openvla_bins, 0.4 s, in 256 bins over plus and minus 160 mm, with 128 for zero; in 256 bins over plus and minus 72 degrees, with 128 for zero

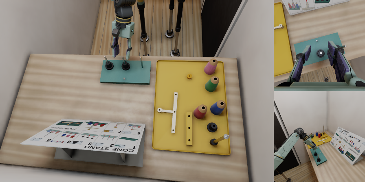R -70 -172 908, -9 77 63, -93 -30 23, 48. Base. Camera 938, -11 -36 -93

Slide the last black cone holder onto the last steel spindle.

150 160 69 126 121 113 90 128 128 128
